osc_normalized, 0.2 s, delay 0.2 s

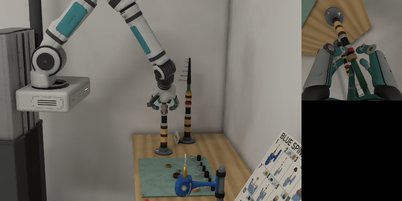R 496 216 218, -5 64 -77, -5 76 64, 47, tips 0 -32 147, 30 -10 147, 19 25 146, -19 25 146, -30 -10 147. Camera 629 -1504 681, -11 96 -25, 99 11 1

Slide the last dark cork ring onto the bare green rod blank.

[0.031, -0.215, 0.028, -0.117, -0.013, -0.007, 0.39, 0.000, 0.000, 0.000, 0.000, 0.000, 0.000, 0.000, 0.000, 0.000, 0.000, 0.000, 0.000, 0.000, 0.000, 0.000]
